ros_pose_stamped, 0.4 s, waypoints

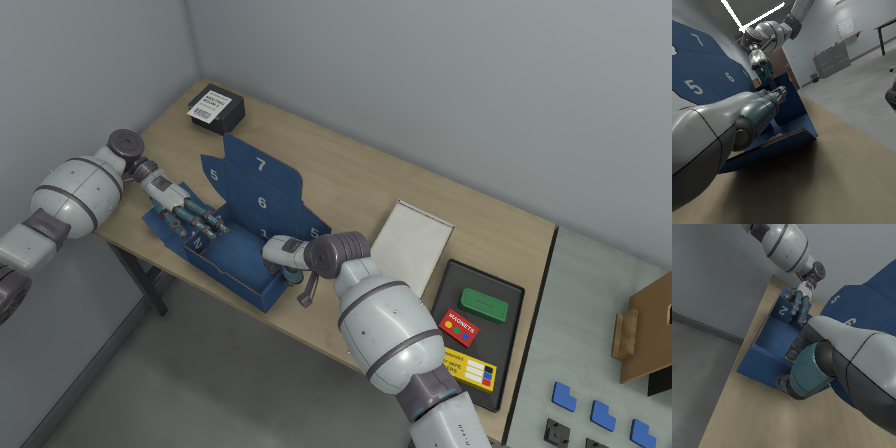R 662 13 70, -1 5 -100, 19 98 5, 0, tips 21 42 152, 25 66 151, 9 56 79. L 686 305 -7, -14 -43 -89, 1 90 -44, 34, tips 72 -128 92, 37 -176 120, 6 -189 126. Base. Camera 284 -232 987, 52 18 -84, 45 -89 8
right_pose: {position: {x: 0.6617, y: 0.0132, z: 0.0697}, orientation: {x: -0.095, y: -0.995, z: -0.025, w: 0.005}}
right_gripper: {position: 0.0000}
right_thumb: {thumb_x: 0.0212, thumb_y: 0.0422, thumb_z: 0.1522}
right_index: {index_x: 0.0254, index_y: 0.0656, index_z: 0.1512}
right_middle: {middle_x: 0.0090, middle_y: 0.0558, middle_z: 0.0792}
left_pose: {position: {x: 0.6862, y: 0.3047, z: -0.0074}, orientation: {x: -0.021, y: -0.972, z: 0.225, w: 0.067}}
left_gripper: {position: 0.0342}
left_thumb: {thumb_x: 0.0718, thumb_y: -0.1282, thumb_z: 0.0915}
left_index: {index_x: 0.0373, index_y: -0.1765, index_z: 0.1198}
left_middle: {middle_x: 0.0059, middle_y: -0.1891, middle_z: 0.1261}
base: {forward: 0.0000, left: 0.0000, turn_left: 0.000}

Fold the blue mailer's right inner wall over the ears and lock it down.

right_pose: {position: {x: 0.6630, y: 0.0168, z: 0.0586}, orientation: {x: -0.088, y: -0.996, z: -0.022, w: 0.003}}
right_thumb: {thumb_x: 0.0242, thumb_y: 0.0711, thumb_z: 0.1412}
right_index: {index_x: 0.0294, index_y: 0.0455, index_z: 0.1414}
right_middle: {middle_x: 0.0090, middle_y: 0.0557, middle_z: 0.0790}
left_pose: {position: {x: 0.6845, y: 0.3054, z: -0.0176}, orientation: {x: -0.019, y: -0.975, z: 0.207, w: 0.073}}
left_gripper: {position: 0.0201}
left_thumb: {thumb_x: 0.0718, thumb_y: -0.1277, thumb_z: 0.0917}
left_index: {index_x: 0.0404, index_y: -0.1699, index_z: 0.1267}
left_middle: {middle_x: 0.0019, middle_y: -0.1872, middle_z: 0.1291}
base: {forward: 0.0000, left: 0.0002, turn_left: 0.001}
